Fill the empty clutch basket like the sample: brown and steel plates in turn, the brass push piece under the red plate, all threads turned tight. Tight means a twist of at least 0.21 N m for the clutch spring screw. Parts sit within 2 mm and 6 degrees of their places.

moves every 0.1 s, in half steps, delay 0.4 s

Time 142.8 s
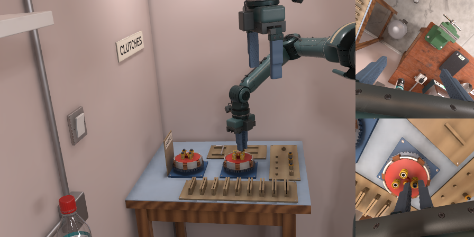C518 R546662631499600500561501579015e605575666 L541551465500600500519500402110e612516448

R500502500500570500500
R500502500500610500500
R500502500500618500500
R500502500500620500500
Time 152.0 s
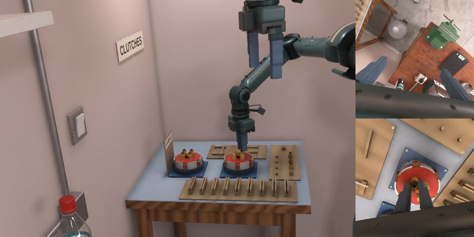C518 R546663631498600500573501431015e604575666 L541551465500600500519500402110e612516448

R500500500500382500500
R500502500500382500500e494492500
R500500500500382500500
R500498500500382500500
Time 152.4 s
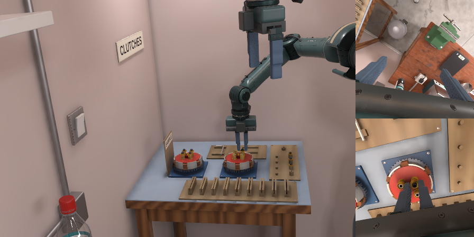C518 R546663631498600500599502513015e605575666 L541551465500600500519500402110e612516448

R501502501500380500500
R500502500500382500500
R500502500500390500500
R500502500500430500500
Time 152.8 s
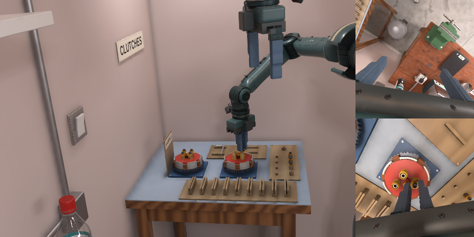C518 R546663631498600500562501579015e604574666 L541551465500600500519500402110e612516448

hold
hold
hold
R500500500500500500500
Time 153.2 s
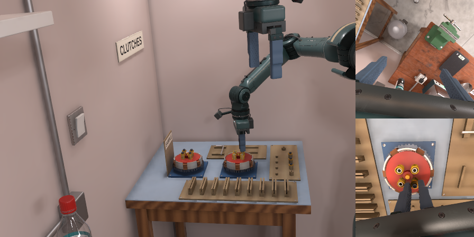C518 R546663631499600500481500598015e604575666 L541551465500600500519500402110e612516448

R500500500500508500484
R500500500500550500500
R500500500500594500500
R500500500500612500500
R500500500500618500500
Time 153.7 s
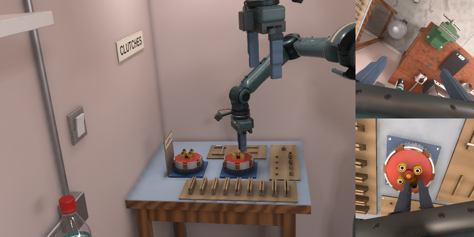C518 R546663631499600500482500598015e604575666 L541551465500600500519500402110e612516448

R500500500500618500500
R500500500500618500500e499494501
R500498500500618500500
R500498500500618500500
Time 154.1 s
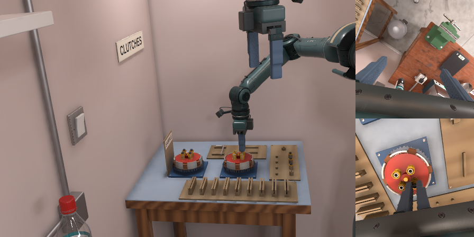C518 R546663631499600500547501588008e604575666 L541551465500600500519500402110e612516448

R500498500500618500500
R500498500500618500500
R500498500500618500500
R500498500500620500500
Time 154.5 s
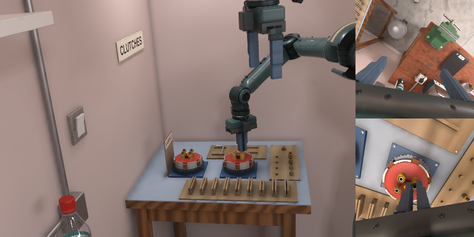C518 R546663631498600500600502508008e604575666 L541551465500600500519500402110e612516448

R500498500500618500500
R500498500500618500500e497496500
R500498500500616500500
R500498500500618500500
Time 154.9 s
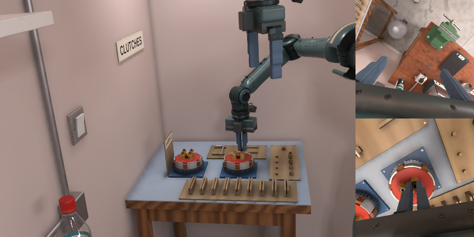C518 R546663631498600500576501435008e605576666 L541551465500600500519500402110e612516448

R500498500500618500500
R500498500500618500500
R500498500500620500500
R500498500500618500500
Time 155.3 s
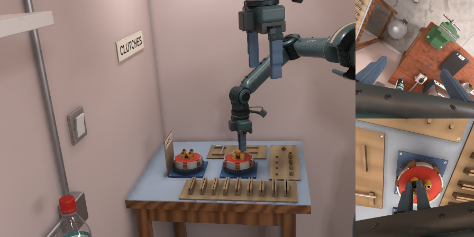C518 R546663631499600500498500400008e604575666 L541551465500600500518499402110e612516448

R500498500500618500500e497494500
R500498500500618500500
R500498500500618500500
R500498500500602500510
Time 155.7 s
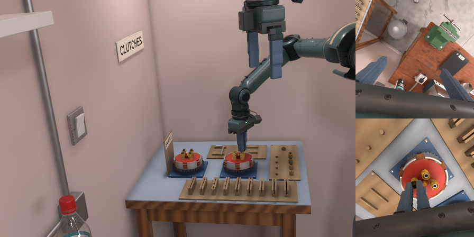C518 R546663631499600500415499448008e605576666 L541551465500600500519499402110e612516448

R500498500500520500507
R500496500500432500500
R501498499500390500500
R501500499500382500500
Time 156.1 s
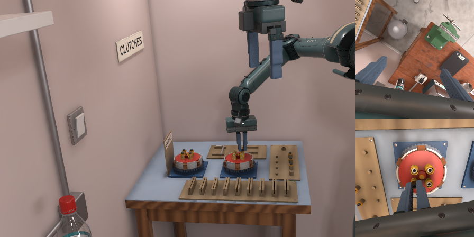C518 R546663631499600499404499529011e604576666 L541551465500600500519500402110e612516448

R500502500500380500500
R500500500500382500500e499494501
R500500500500382500500
R500500500500380500500
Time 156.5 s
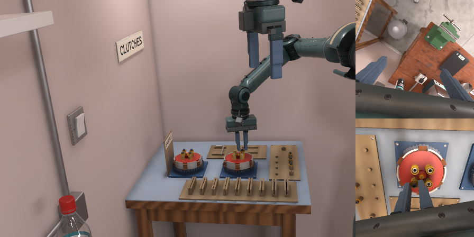C518 R546663631499600500407499463015e605576666 L541551465500600500519500402110e612516448

R501500501500382500500
R500500500500384500500
R500500500500382500500
R500500500500380500500
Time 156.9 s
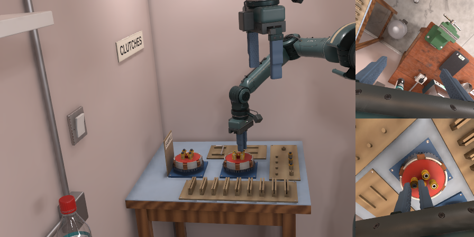C518 R546663631499600500471499404015e604575666 L541551465500600500519500402110e612516448

R500500500500380500500e497496500
R500500500501382499500
R497500500500384500500
R500500500500384500500
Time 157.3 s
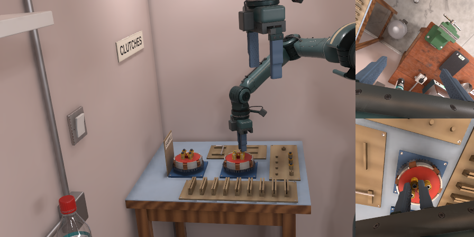C518 R546663631499600500546500411015e605576666 L541551465500600500519500402110e612516448

R500500500500382500500
R500500500500382500500
R500500500500382500500e497494500
R500500500500382500500
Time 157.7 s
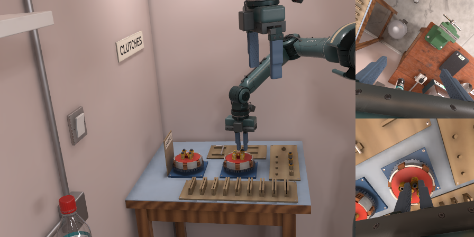C518 R546663631499600500600501491015e604575666 L541551465500600500519500402110e612516448

R500500500500382500500
R501500501500384500500
R500500500500382500500
R500502500500398500484
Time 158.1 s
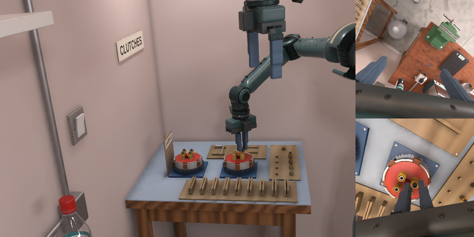C518 R546663631499600500577501564015e604575666 L541551465500600500518500402110e612516448

R500502500500480500500
R500500500500570500500
R500502500500610500500
R500502500500618500500e497498500
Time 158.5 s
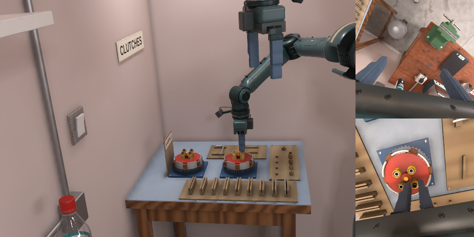C518 R546663631499600500501500600014e604575666 L541551465500600500519500402110e612516448

R500502500500618500500
R500502500500618500500
R500502500500618500500
R500502500500618500500
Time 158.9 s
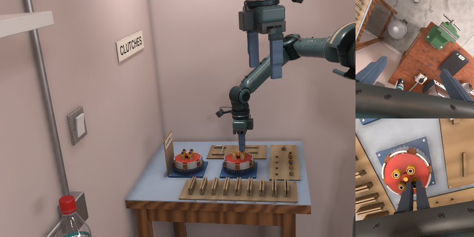C518 R546663631499600500557501582007e604575666 L541551465500600500519500402110e612516448

R500502500500620500500e497496500
R500502500500618500500
R500502500500618500500
R500502500500620500500
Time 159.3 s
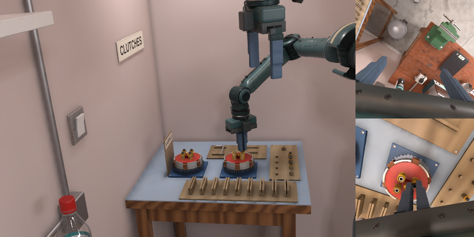C518 R546663631499600500598501519007e604575666 L541551465500600500519500402110e612516448

R500502500500620500500
R500502500500618500500
R500502500500618500500
R500502500500618500500
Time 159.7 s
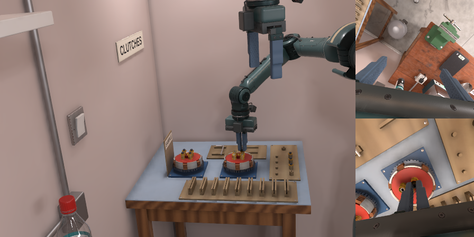C518 R546663631499600500569501427007e604575666 L541551465500600500518500402110e612516448

R500502500500618500500e497496500
R500502500500620500500
R500502500500620500500
R500502500500620500500
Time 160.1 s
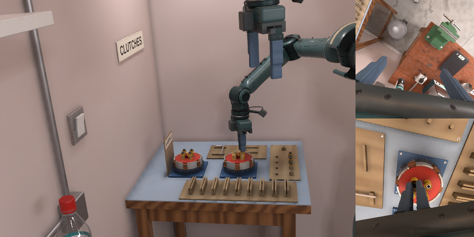C518 R546663631499600500487500401007e604576666 L541551465500600500519500402110e612516448

R500502500500620500500
R500502500500618500500
R499502501500618500500
R499502501500610500500e497496500
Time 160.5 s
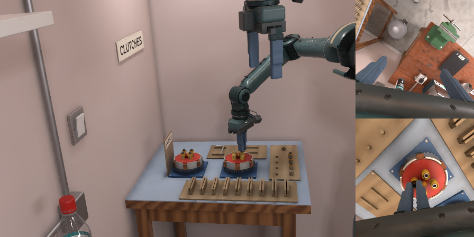C518 R546663631499600500421499439008e604576666 L541551465500600500519500402110e612516448

R500502500501570501500
R500502500501526501500
hold
hold
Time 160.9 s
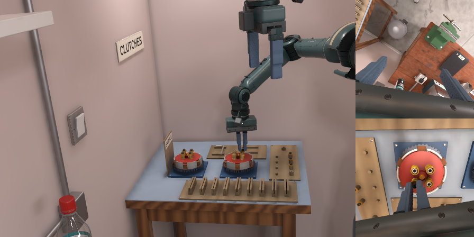C518 R546663631499600499405499531008e604576666 L541551465500600500519500402110e612516448

R500502500499500499510
R500502500499500499506
hold
hold
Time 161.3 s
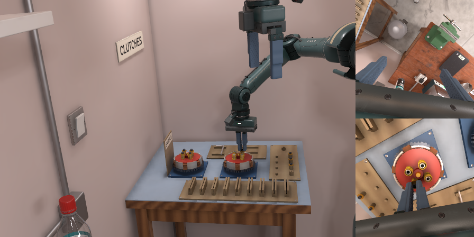C518 R546663631498600500409498542007e604575666 L541551465500600500519500402110e612516448

R500498500500498500500
R507484499501488501500
R513470496501472501507
R526472493500442500500
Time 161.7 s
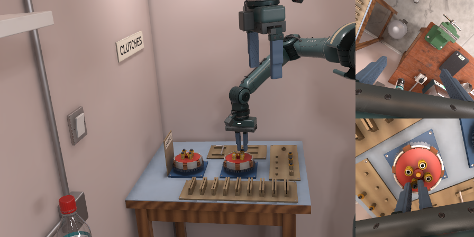C518 R546663631499600499409499542013e604575666 L541551465500600500519500402110e612516448

R540484491500414500500
R549494488500402500500
R549500488500402500500
R552506488501400499500
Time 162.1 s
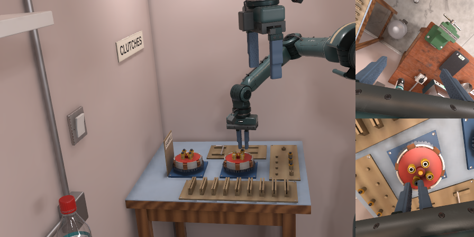C518 R548659630498600500404498527019e608574667 L541551465500600500519500402110e612516448

R553510487501400499500
R553514484499400499500
R555518486499400499500
R556524487500400500500
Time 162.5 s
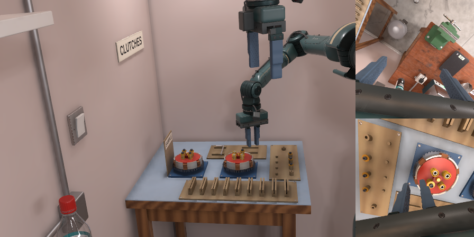C518 R560659628498600500415499447020e615573670 L541551465500600500519500402110e612516448

R557528486500400500500
R557530483500400500500
R556530484500402500500
R553530487500408500500
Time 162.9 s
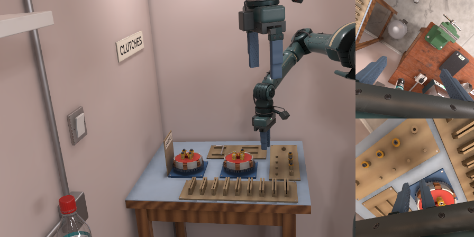C518 R570662625498600500466499406020e619571671 L541551465500600500519500402110e612516448

R546526488500420500500
R534520490501440499500
R520512492500462500500
R509506498500482500500
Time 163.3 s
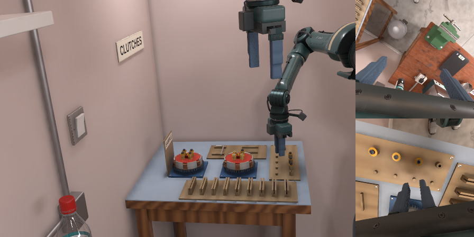C518 R584669621498600500546501411020e621571671 L541551465500600500519500402110e612516448

hold
hold
hold
R500500500500500500500
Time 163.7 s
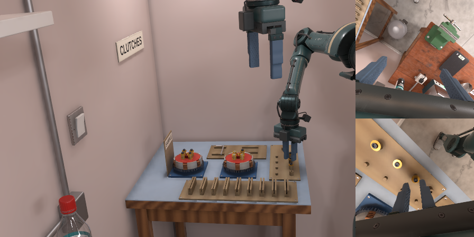C518 R589673620498600500572501431020e620572671 L541551465500600500519500402110e612516448

R500502500
R500510500
R500518500
R500520500
R500516500
R500510500
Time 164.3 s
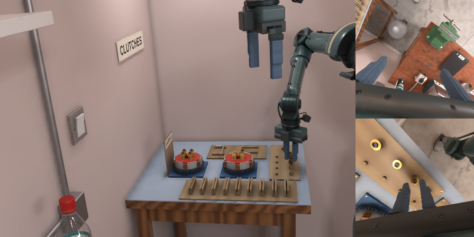C518 R589673620498600500572501431020e620572671 L541551465500600500519500402110e612516448

R500506500500500500479
hold
hold
hold
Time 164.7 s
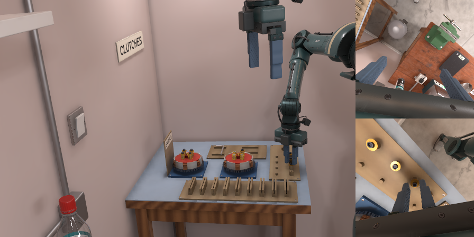C518 R589677620499600500572501431020e617574670 L541551465500600500519500402110e612516448

R500496500
R500480500500498500500
R496462501500492500500
R479452503500468500500
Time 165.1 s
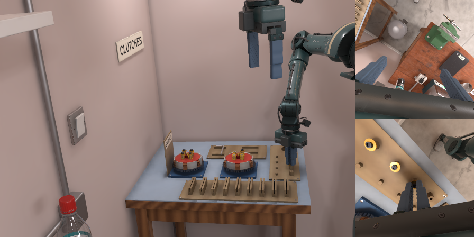C518 R589677620499600500572501431008e617574670 L541551465500600500519500402110e612516448

R460450504500438500500
R449452506500416500500
R442456507500404500500
R439462507500402500500
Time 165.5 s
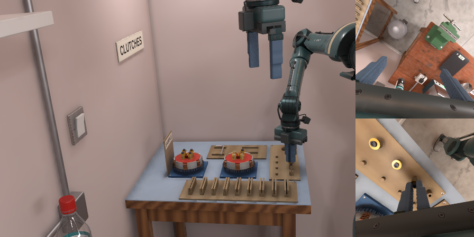C518 R587670620498600500579501439008e621571671 L541551465500600500519500402110e612516448

R440468506500400500500
R440476506501398501500
R440480506501400501500
R440486506500400500500
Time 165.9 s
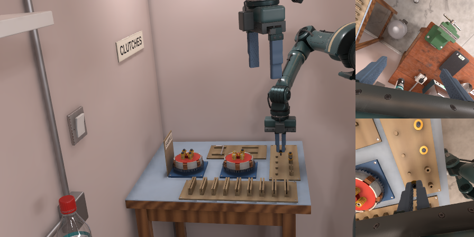C518 R575660621499600499600501502008e620570671 L541551465500600500519500402110e612516448

R440492506500400500500
R440498506501400501500
R443504506501402501500
R446508503500408500500e461506487
